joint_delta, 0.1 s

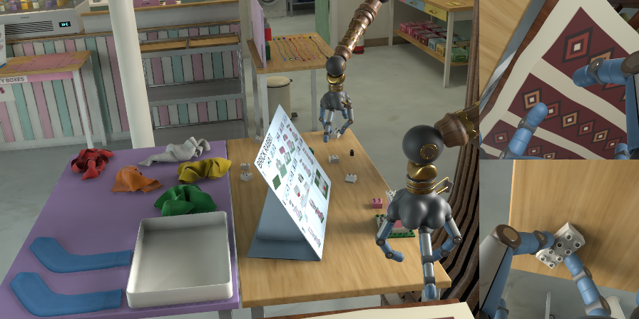R joints 87 74 -138 114 49 -57 77, 381 -440 26, 0 0 -100, 87 -50 0, 26, tips 0 -22 178, 140 0 162, 0 23 178, -140 0 163. L joints 96 80 -114 93 77 -67 -7, 451 706 158, 0 0 -100, -99 15 0, 53, tips 0 36 166, 146 0 158, 0 -36 166, -146 0 158. Torso joints 531. Base. Camera 858 1739 909, -2 -91 -41, -99 6 -8

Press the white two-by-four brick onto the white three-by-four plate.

R499504505520498486511485t500512494i492500505m500483491r508500506 Lt500500500i500500500m500500499r500500501 B500500500
